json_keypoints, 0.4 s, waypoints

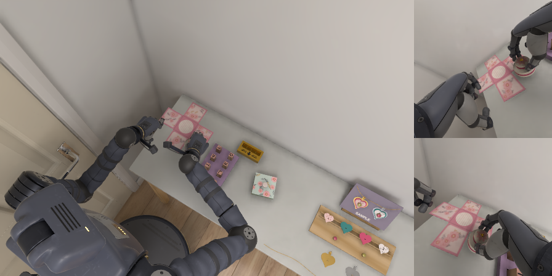R 548 24 68, 6 33 -94, 100 4 8, 32, tips 15 23 124, 24 70 125, 6 70 125, -10 41 60, -21 40 54. L 495 162 91, 6 -1 -100, -100 -5 -6, 30, tips 16 -16 107, 16 -78 108, 6 -44 74, -10 -40 66, -21 -39 60. Base. Camera 195 -293 1328, 31 20 -93, 56 -83 0
{"right": {"points": [540.7, -15.7, 181.5, 522.4, 22.6, 66.3, 574.2, 24.5, 70.4], "thumb": [15.3, 23.2, 124.2], "index": [23.9, 70.1, 125.1], "middle": [6.2, 70.4, 124.9], "ring": [-9.7, 41.1, 59.6], "little": [-21.4, 40.2, 54.3]}, "left": {"points": [486.9, 162.7, 210.8, 469.9, 160.6, 89.4, 519.4, 163.1, 92.6], "thumb": [16.3, -15.9, 107.2], "index": [16.0, -77.7, 107.5], "middle": [6.2, -43.6, 74.2], "ring": [-9.7, -40.3, 66.1], "little": [-21.3, -38.9, 59.6]}, "base": [0.0, 0.0, 0.000]}

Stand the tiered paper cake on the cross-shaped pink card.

{"right": {"points": [605.7, 47.8, 191.3, 589.3, 83.8, 76.5, 626.1, 91.8, 79.9], "thumb": [15.0, 29.9, 122.8], "index": [22.9, 67.1, 124.9], "middle": [6.1, 68.1, 125.0], "ring": [-9.8, 41.2, 59.2], "little": [-21.1, 40.2, 54.4]}, "left": {"points": [486.5, 161.8, 211.4, 470.0, 160.4, 89.9, 519.8, 162.9, 93.4], "thumb": [16.3, -15.7, 107.2], "index": [15.8, -77.0, 107.9], "middle": [5.9, -43.6, 74.7], "little": [-21.1, -38.9, 60.2]}, "base": [0.2, 0.0, -0.001]}
